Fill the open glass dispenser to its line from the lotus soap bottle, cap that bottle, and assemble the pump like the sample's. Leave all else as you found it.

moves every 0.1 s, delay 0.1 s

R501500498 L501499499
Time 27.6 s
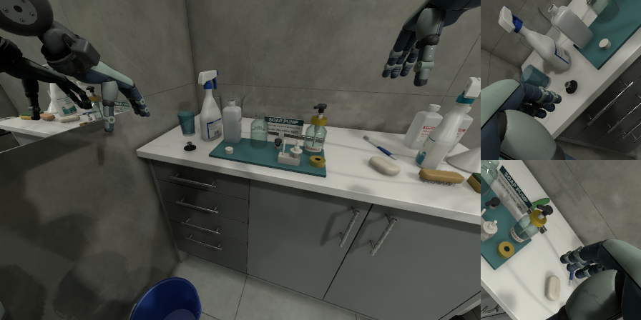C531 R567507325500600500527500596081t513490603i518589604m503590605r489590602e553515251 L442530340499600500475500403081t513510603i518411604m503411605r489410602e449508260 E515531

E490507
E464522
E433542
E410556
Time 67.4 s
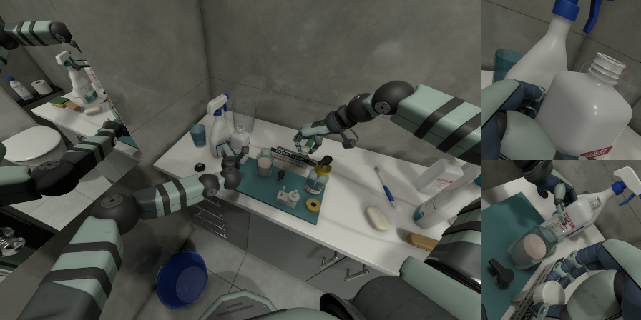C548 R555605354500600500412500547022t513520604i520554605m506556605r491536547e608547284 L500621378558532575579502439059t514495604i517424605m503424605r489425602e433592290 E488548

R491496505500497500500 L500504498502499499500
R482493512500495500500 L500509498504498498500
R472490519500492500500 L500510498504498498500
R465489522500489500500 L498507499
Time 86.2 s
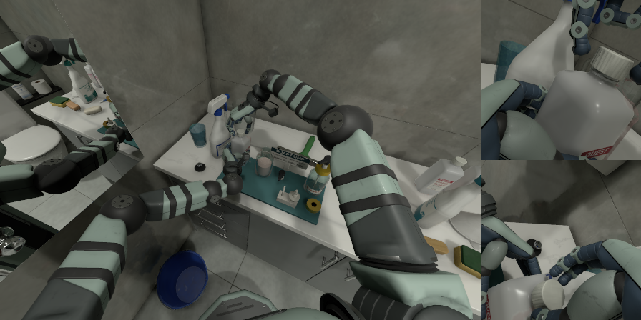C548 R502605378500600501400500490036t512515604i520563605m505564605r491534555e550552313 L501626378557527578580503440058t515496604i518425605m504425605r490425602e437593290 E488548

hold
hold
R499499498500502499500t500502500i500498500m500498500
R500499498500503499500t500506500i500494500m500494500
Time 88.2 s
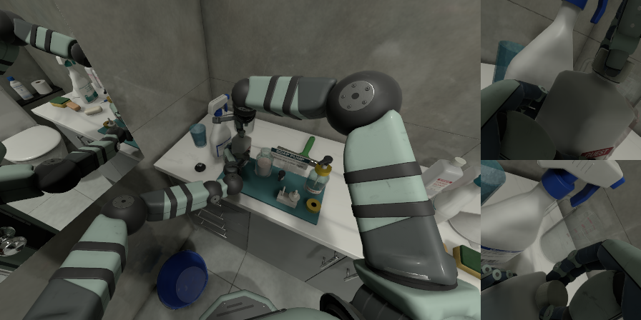C548 R502606379500600500502500600021t506522604i520553605m506558606r491535549e543534304 L501626378557527577580503440058t514496604i518425605m504425605r491425602e437593290 E488548

R503499498500513500500t514527490i498490497
R503499499500512500500
R502500499500512500500t516527490r500501499
R501500499500512500500
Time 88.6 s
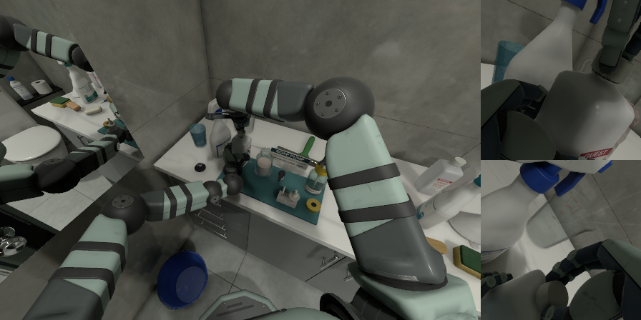C548 R502606379500600500522500597021t505522604i520552605m507558606r491536547e537535304 L501626378558527577580503440058t514496604i518425605m504425605r491425602e437593290 E488548

R501500499499511500500
R501500499499511500500t517528489i497489496
R501499499501498500500 L500499499500500500500
Rt518528489m497482492 Lt501470495
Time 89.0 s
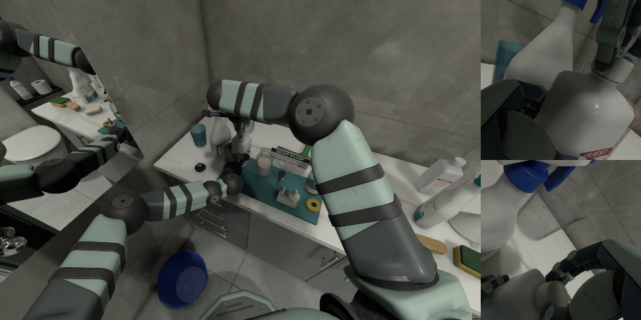C548 R502606379500600500537500593021t505522604i520553605m507558606r491536546e531538304 L501626378558527577579503439058t514496604i518425605m504425605r491425602e437593290 E488548

R502499498
Rt519529489
hold
hold
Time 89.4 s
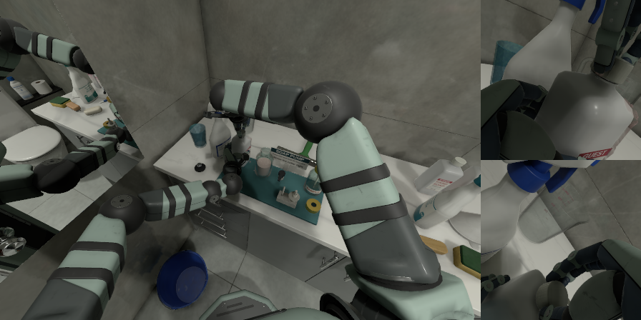C548 R502606379500600501531499595021t507521604i520553605m506557605r491536546e533537303 L501626378559527576579503439058t513495604i517425605m503425605r490425602e436593290 E488548

hold
hold
hold
hold
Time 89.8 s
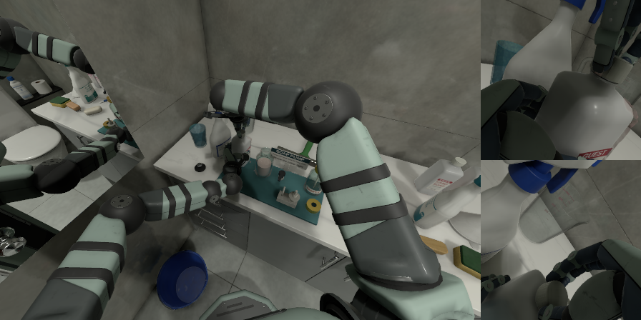C548 R502606379499600501531499595022t507521604i520553605m506557605r491536546e534536303 L501626378559527576579503438058t513495604i517425605m503425605r490425602e436593290 E488548

Lt503470495r499504500
hold
hold
hold
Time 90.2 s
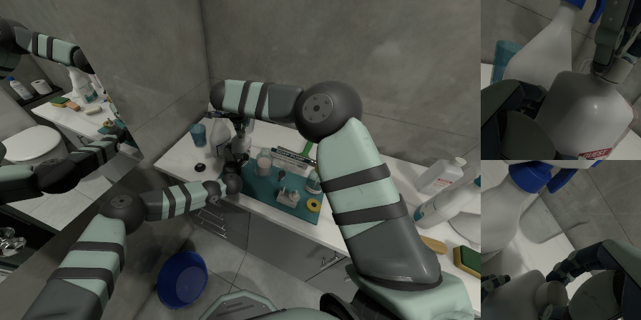C548 R502606379499600501531499595022t507521604i520553605m506557605r491536546e534536303 L501626378559527576579503438058t514495604i517425605m503425605r490425602e436593290 E488548

Rt514527490i498490496m498484493 L500499499t502472497i500514500
R500498498t508512498i499495499m499493498 Lt501487500i500506501m500504500r500502500
Rt500499500i500500501m501500500 L500498499t500501500i499500500m500499500r500499500
R500497498i500501500m501500500 L500497499i500499500
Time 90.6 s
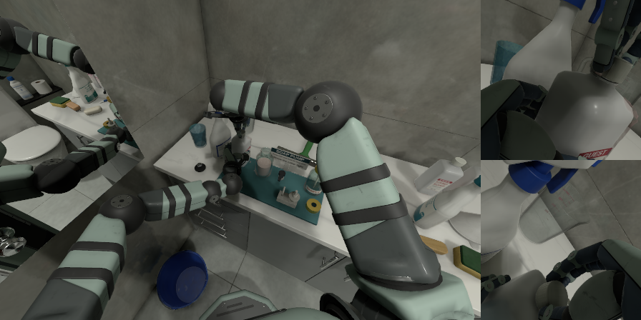C548 R502606379500600501531499595022t506521604i520553605m506557606r491536546e534536303 L501626378559527576579503438059t514496604i518424605m503425605r489425602e436593290 E488548

R501495498t502499500m500501500 Lm500499500r500499500
R500493498i500501499 L500497498t501499500i500499500m500499500r500499500
R500487498t503499500i500502500m499502500 L500497497t501500500i500498500m500498500r500498500
R502482497t503495500i500507500m500505499r500499501 L498497496t500505500i499494500m500494500r500494500
